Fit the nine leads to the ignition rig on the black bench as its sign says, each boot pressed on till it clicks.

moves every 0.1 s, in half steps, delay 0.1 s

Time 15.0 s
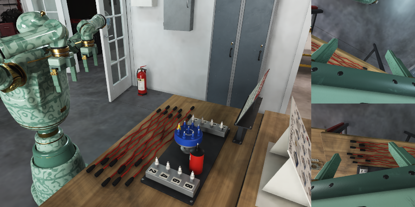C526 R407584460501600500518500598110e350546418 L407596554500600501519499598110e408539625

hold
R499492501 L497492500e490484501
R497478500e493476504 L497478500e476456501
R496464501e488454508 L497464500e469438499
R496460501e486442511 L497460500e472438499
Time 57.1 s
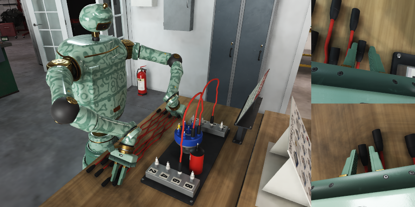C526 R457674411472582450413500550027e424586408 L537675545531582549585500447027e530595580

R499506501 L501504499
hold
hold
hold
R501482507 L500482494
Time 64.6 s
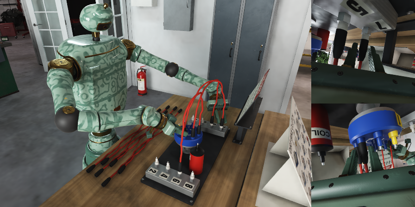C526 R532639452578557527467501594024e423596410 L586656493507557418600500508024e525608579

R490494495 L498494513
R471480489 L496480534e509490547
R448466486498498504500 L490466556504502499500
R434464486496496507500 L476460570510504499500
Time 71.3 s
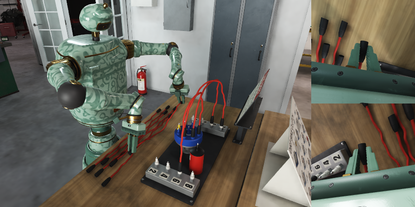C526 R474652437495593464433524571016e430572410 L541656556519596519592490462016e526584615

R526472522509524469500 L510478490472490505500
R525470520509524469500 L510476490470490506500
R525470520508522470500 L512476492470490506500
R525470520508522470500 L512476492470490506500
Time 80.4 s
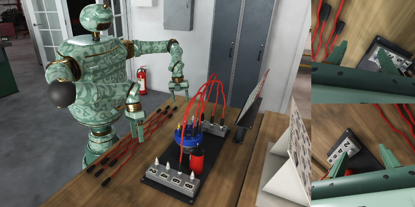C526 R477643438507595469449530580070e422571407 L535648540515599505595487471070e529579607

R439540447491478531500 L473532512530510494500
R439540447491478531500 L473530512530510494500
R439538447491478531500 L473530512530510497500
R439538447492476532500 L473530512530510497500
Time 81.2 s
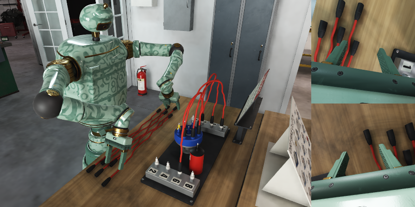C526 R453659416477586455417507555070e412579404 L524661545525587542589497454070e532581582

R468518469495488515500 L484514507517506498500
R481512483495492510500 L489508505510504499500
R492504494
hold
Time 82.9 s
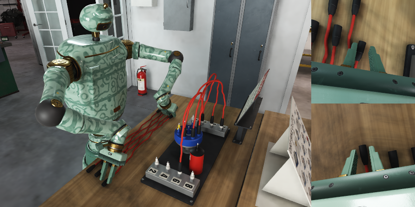C526 R447671411472582450412500548028e413586404 L525673544531582548584500445027e531589575

R500508500 L503510500
R499516501 L500516500
R499516501 L500514500
R500510500 L499508501
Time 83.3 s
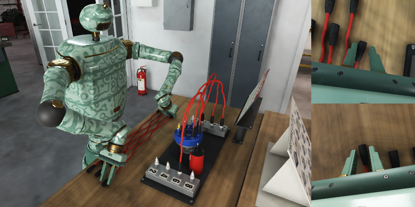C526 R447674411472582450412500548028e413587405 L525675544531582548584500445027e530591574

hold
hold
R500504500503500500473 L500506500500500500473
hold
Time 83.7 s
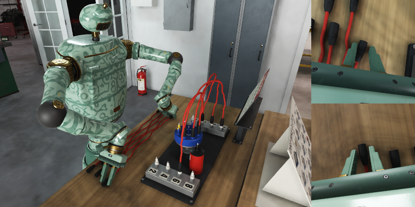C526 R447674411472582450412500548027e414587405 L525675544531582548584500445025e530591574

hold
hold
hold
hold
R503480506 L500480494
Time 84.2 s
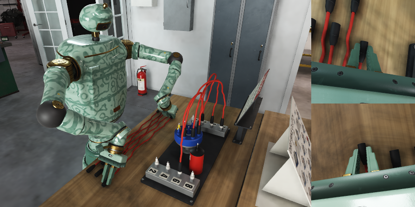C526 R447674411473582450412500548016e413587405 L525675544531582548584501445016e530591574

R505454511501502499500 L497454489496498498500
R515428516505506490500 L493432481489494500500
R519422517508512482500 L492426477480488499500
R524436516512518475500 L498438474473484501500
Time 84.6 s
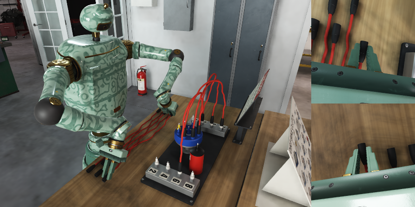C526 R449664413475585453414503551016e410580403 L524665541531584544585497447016e532582576

R525456512514520471500 L503458475467482501500
R525468509515520469500 L505470476465482500500
R525468509515520469500 L505472476465482500500
R527466508514520468500 L508470476465480500500
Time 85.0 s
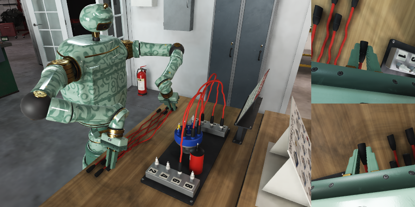C526 R454654415488593464423514563016e401577402 L525656536526593527591486461016e532578585

R527466508515520466500 L508470476466480499500
R527466508516520468500 L508470476466482499500
R525466509515520469500 L506470475465482500500
R528464509514520468500 L508468476465480500500
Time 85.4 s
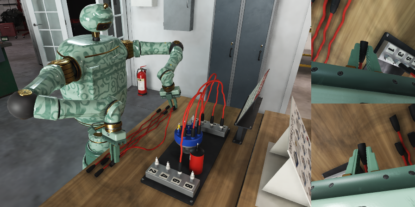C526 R460647417505597475438522575016e392576401 L527650531524597508595478478016e532578595

R527464508514520468500 L508468476465482500500
R527464508516520468500 L508468476465482500500
R528464506516520468500 L508466476465482500500
R527462508514520468500 L508466476466480499500
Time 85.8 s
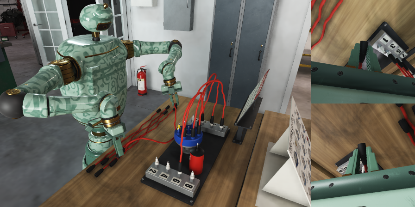C526 R465640419524596483455526586016e385575402 L528644526524596486597475498016e530578603

R527462508514520468500 L508466476466480499500
R528462506516520468500 L509466475465482500500
R534462507516520468500 L509466472463482499500
R546464508514520468500 L508468462463482499500
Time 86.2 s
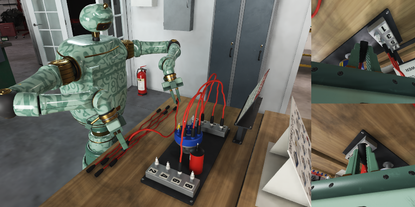C526 R471632420543590489474524594016e379575403 L530637520528590467596477517016e528580610

R565468510514520468500 L506472448466482499500
R590476514514520471500e555492492 L505476427467482501500
R607482517512518472500e581498492 L502482412470484501500
R617488519509514478500e598502496 L500490407476488501500
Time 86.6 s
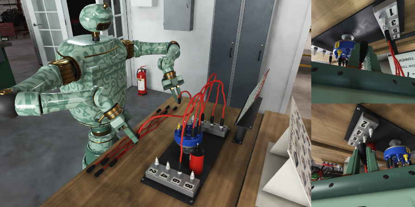C526 R486626422559580490493518598016e389575401 L532632508534580451592483535016e530583603

R618494520508510482500e603508501 L497494407480490499500
R620498519506510483500e604510508 L494496406482490498500
R620498519506510483500e600514515 L497496407482490498500
R617500519506510483500e598518522 L498498408482492498500
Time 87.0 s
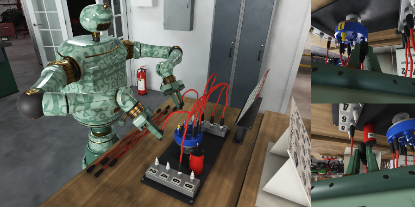C526 R511625426568572489503512599016e410577403 L531630488538572443589489545016e532588587

R616500517505510482500e593522528 L502500410483490500500
R609506507508512479500e581530530 L514506413479488501500
R595514498509514478500 L526512423477488499500
R571516493506512480500 L528516443479490498500
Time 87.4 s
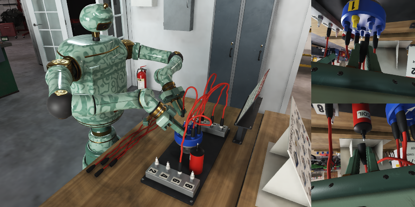C526 R534626429576563488512505599016e427582409 L533631470543564436585495553016e529594573

R550512494505508485500 L525512460484492498500
R524506496 L515506481492496500500
R507502499500502497500
L500498503499500499500
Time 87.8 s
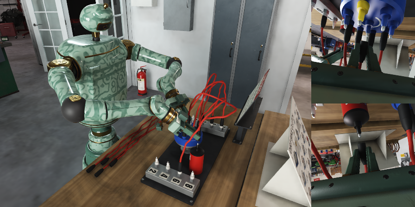C526 R543628428581557486517500598016e431587411 L538634462546558433582500557016e528598569

hold
hold
L500500500
hold
R500502500 L501504501
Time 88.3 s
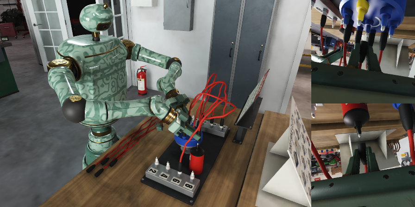C526 R543628427581557485518500598016e431587411 L538634462547557433582500557016e528598570

R500508500 L503510503
R500516500 L503514503
R499520501 L501516501
R499522501 L500520500
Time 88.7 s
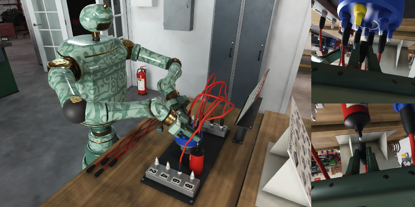C526 R543631427581557485518500598016e431588412 L538636463547557433582500557016e527600570

R499522501 L500522500
R499518501 L500518500
R499508501499500499500
hold
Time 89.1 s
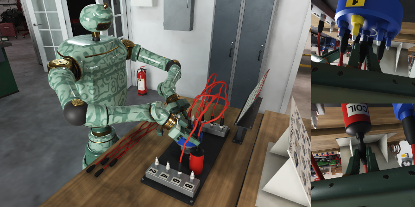C526 R543635427581557485518500598016e431591412 L538640462547557432582500557016e527602570

L499500501
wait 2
R500510500500500503500 L499510501501500501500
R500520500 L500518500503500503500
R500528500501500504500 L500526500
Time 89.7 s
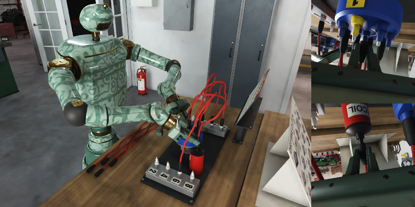C526 R543635427581557485518500598016e431591413 L538640463547557432582500557016e526602570

R500534500 L500532500506500503500
R500536500501500507500 L500534500507500504500
R500544500 L501540499
R501544499 L501542499
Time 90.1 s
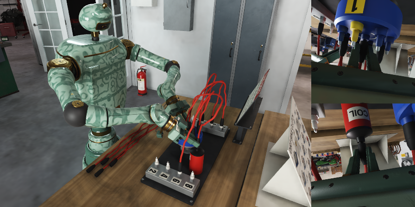C526 R543637427581556485518501598016e432593413 L538643463547558433582500557016e526604569

L501532499
R500522500501500507500e506492500 L501520499506500506500e503494497
R500506500501500504500 L500504500503500503500
R500498500501500501500 L500496500501500501500
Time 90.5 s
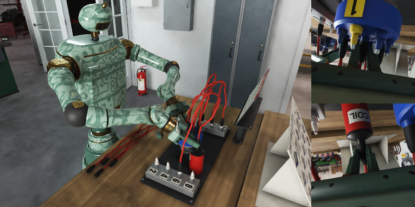C526 R543638427581556485518500598016e432592413 L538643463547557432582500557016e526604570

R500492500 L500490500
R500490500 L501488501500500500500
hold
R500490500499500499500
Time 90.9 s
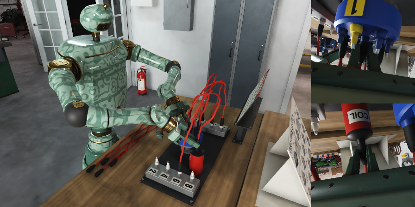C526 R543638427581557485518500598016e431592413 L538643463546558433582500557016e526603570

hold
R500490500499500499510 L500488500497500497510
R500490500499500499508 L500488500497500497508
hold
hold
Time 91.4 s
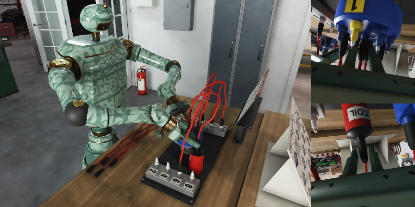C526 R543636427581557485518500598024e432591413 L538641462547557432582500557024e526603570

R496500501 L498500504
R479488507 L488488519
R457474510 L476476536501500501500
R437464515498496504500 L466466551506502500500
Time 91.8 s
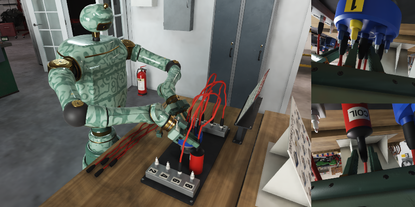C526 R541635428581557485518500598024e428591411 L537640465547557432582500557024e527602573

R427466519495492510500 L466466560511506500500e514468541
R427476525491488520500 L474476563521512499500
R433488528489484527500 L484488559530516499500
R436494531486482532500 L490494556534518501500
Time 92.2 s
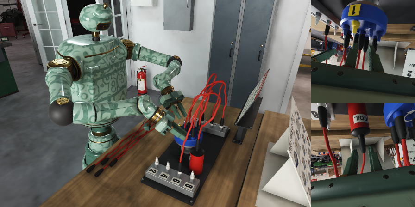C526 R526629432576563487512506599024e420584406 L531634477543564436586494551024e530595581

R436496531486480532500 L491496555535518502500
R434494529488480534500e493452496 L490494556534520501500
R434494529488480534500 L490494556535520500500
R434494529485482534500 L491494558537518501500
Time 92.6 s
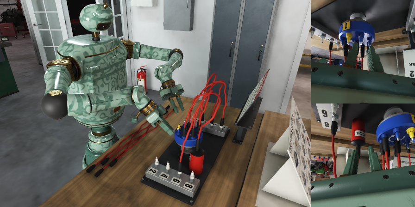C526 R513628438562578490496516599024e418575405 L529633488535578448592484537024e532585586

R434496529485482534500 L491494558535518502500
R434498527488480534500 L493498559534518501500
R436502522488480534540 L493504562535518500540
R437508518486480532540 L495508565537520501540
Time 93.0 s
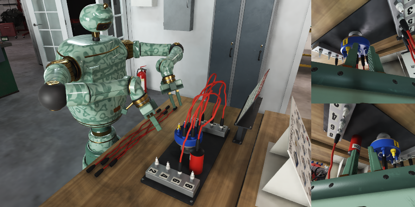C526 R500628444545589489478523595024e419569406 L528633500529589464595477520024e532578589

R437516512486480532534 L498514568537520501537
R439524508486480535500 L500520572535518500500
R439530503486482535500 L499528575535518500500
R441538498486482532500 L502534578535518500500
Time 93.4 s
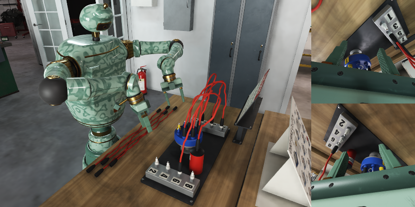C526 R487632446526595485460525588070e421566407 L527636514525595483597475501070e532575593

R441542496486482532500 L505540581535518502500
R444546493486482532500 L505540581534518501500
R444546490486480532500 L505542584535518500500
R444548490486480532500 L505542584535518500500
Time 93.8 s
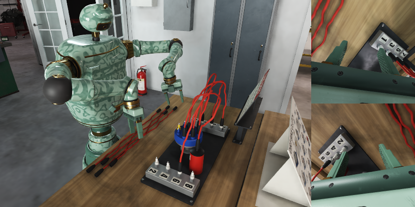C526 R476641445507597477443523579070e424567408 L528644531523597504596478482070e531576598

R444546490486482532500 L505542581534518501500
R444546490486482532500 L505542581534518501500
R444544490486482532500 L506542582535518500500
R444544490486482532500 L506540582535518500500
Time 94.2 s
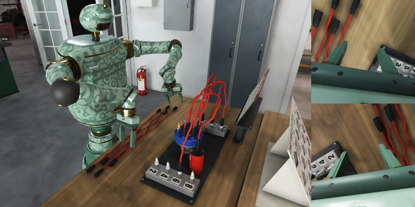C526 R464651442488594467429515569070e429570410 L529653548525594524592485465070e530579602

R445542489486482529500 L506538579534518501500
R451540489488482528500 L507536574531516501500
R456534492488484525500 L505532567527514499500
R466526493491488520500 L504524551521510499500
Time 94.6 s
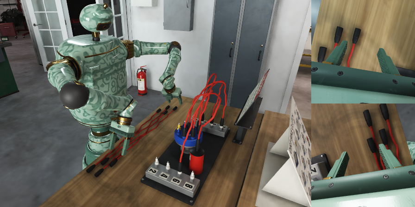C526 R453660440474586457418505558070e435575413 L530661564528586542587495451070e530582605

R477518497494492514500 L503516535516508499500
R487510498 L501508518
hold
R497498500500500500500
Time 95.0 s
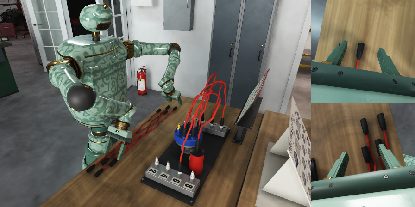C526 R449663439469582452415500553070e437577414 L531664570531582548584500446070e529583605

R500498500 L499498499500500500500
R500502500500500500460 L499502499500500500460
R501518499500496500460 L500516500500500500460
R503534497500492500463 L499532501500500500463
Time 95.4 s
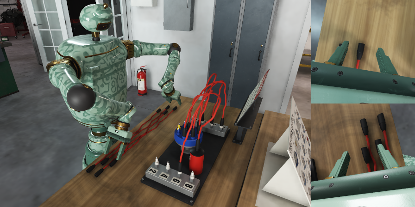C526 R449664439470582452415500553033e437578414 L531665570531582548584500446033e529584605

R503540497500492500500 L499540501
R503534500e497534500 L497536500
R506520497e489532497 L497520500
R509508495e489518494
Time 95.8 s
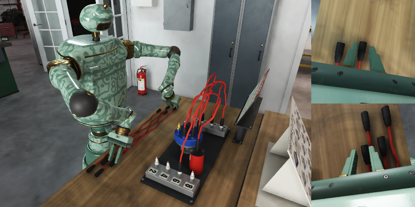C526 R450671438471582450413499550027e436585414 L531672571531582548584500446027e529589603

R510500493e493506496 L500500500
R511500495e497502497
R510500496
R504504499
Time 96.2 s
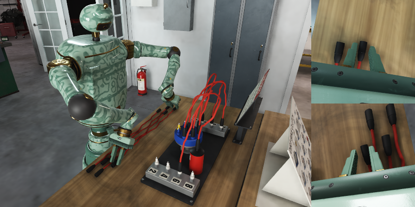C526 R453672437471582451413499550027e436586414 L531672571531582548584500446027e529589604

R500510500 L499508501
R500514500 L500516500
R500514500 L500516500
R500508500 L499510499
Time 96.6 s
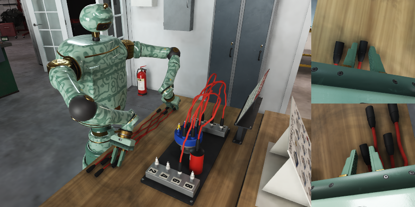C526 R453674437471582450413500550027e436588415 L531675571531582548584500446027e529590603

hold
hold
hold
R499506499501500501473 L497504500500500500473
hold
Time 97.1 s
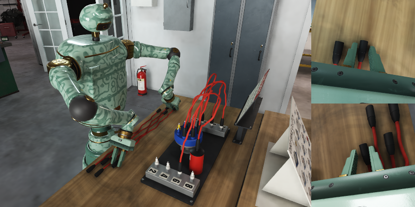C526 R453674437471582450413500550027e436588415 L531675571531582548584500446027e529591602

R496506501 L500504500
hold
hold
hold
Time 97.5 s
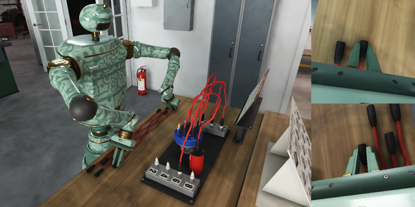C526 R453674437472582450413500549016e436588415 L530675571531582549584501446016e529591602

R498480507503500500500 L500478492
R504454510504500499500 L498452483494500500500
R513432505507504490500 L491430470487496501500
R514430500513508485500 L490426457479492504500
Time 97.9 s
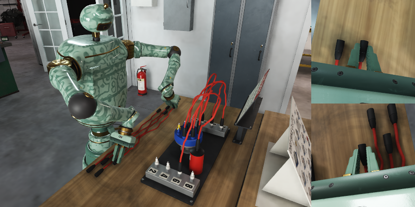C526 R454666438473584452413501550016e435582413 L530667567530584545585498447016e530586603

R517444489520512478500 L493436446472490508500
R519464479522514474500 L496454440467488509500
R519476476525514471500 L497464439463486508500
R519476476523512469500 L497466439462486509500
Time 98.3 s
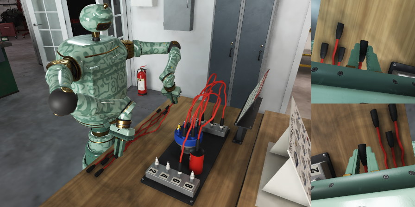C526 R458657435486594468419507558016e419577405 L529656555523593528589491456016e529580607

R519474476523512469500 L499466441462486509500
R522474477523514469500 L499466441463486508500
R522474477525514471500 L500464439462486506500
R520472478525514471500 L499464438460488507500
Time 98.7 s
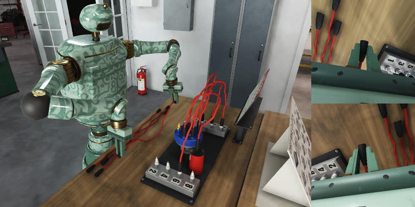C526 R463652430504599486427513567016e401577402 L529649543516599504594486469016e528579611

R519472476523514469500 L497462439462488509500
R520470475523514469500 L499462441463488508500
R522470474525514471500 L500460439462486506500
R522470477525514471500 L500460439460486507500
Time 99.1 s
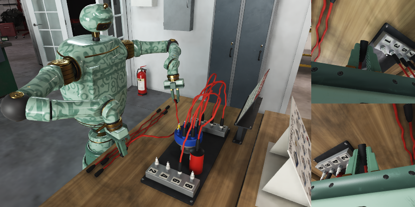C526 R467646424524597501437514577016e386578402 L529641530512597478597484481016e527579613

R522470477523514469500 L500460439462486509500
R523470475523512469500 L502460438462488509500
R533474477525512468500 L508464429462488506500
R550480477525514468500 L516468421462486506500
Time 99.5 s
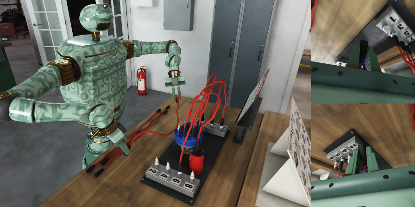C526 R472640420545588515448513584016e377579403 L530633517509588454599487495016e527581614

R573492481525514471500 L528474407463486508500
R590502484523512472500 L540482396463488508500
R604512490522512474500 L547490389464488506500e514530440
R608518494519512474500 L547496389467488506500
